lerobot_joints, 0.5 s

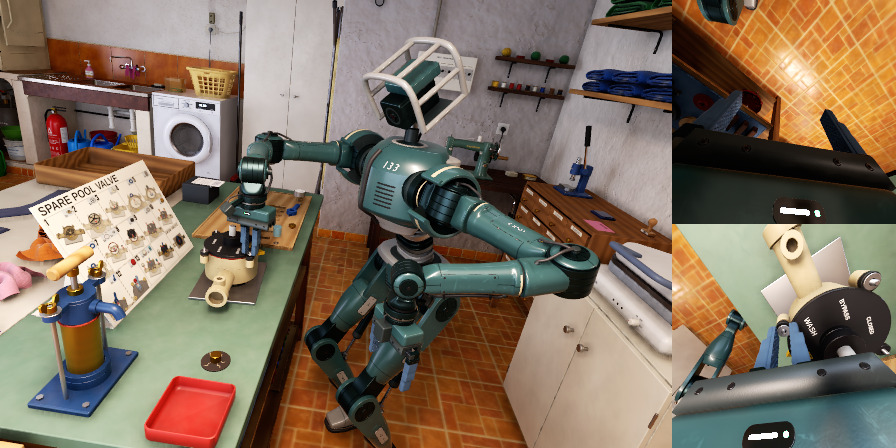R joints 92 8 -88 78 -88 93 23, 480 21 955, 0 0 -100, 73 -68 0, 16. L joints 101 100 -116 129 -101 80 -149, 281 403 853, 0 0 -100, 0 100 0, 110. Torso joints 360. Base. Camera 737 931 1437, -44 -81 -38, -90 43 12
{"right_j1.pos": 92.5, "right_j2.pos": 8.3, "right_j3.pos": -88.3, "right_j4.pos": 78.3, "right_j5.pos": -88.0, "right_j6.pos": 92.6, "right_j7.pos": 22.8, "right_grip.pos": 15, "left_j1.pos": 101.4, "left_j2.pos": 99.6, "left_j3.pos": -116.4, "left_j4.pos": 129.2, "left_j5.pos": -101.2, "left_j6.pos": 79.6, "left_j7.pos": -148.9, "left_grip.pos": 100, "t1.pos": 360.0, "forward.pos": 0.0, "left.pos": 0.0, "turn_left.pos": 0.0}

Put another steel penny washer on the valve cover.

{"right_j1.pos": 92.0, "right_j2.pos": 8.4, "right_j3.pos": -88.6, "right_j4.pos": 78.5, "right_j5.pos": -88.4, "right_j6.pos": 92.1, "right_j7.pos": 22.9, "right_grip.pos": 12, "left_j1.pos": 101.4, "left_j2.pos": 99.6, "left_j3.pos": -116.4, "left_j4.pos": 129.2, "left_j5.pos": -101.2, "left_j6.pos": 79.5, "left_j7.pos": -149.0, "left_grip.pos": 100, "t1.pos": 360.0, "forward.pos": 0.0, "left.pos": 0.0, "turn_left.pos": 0.0}
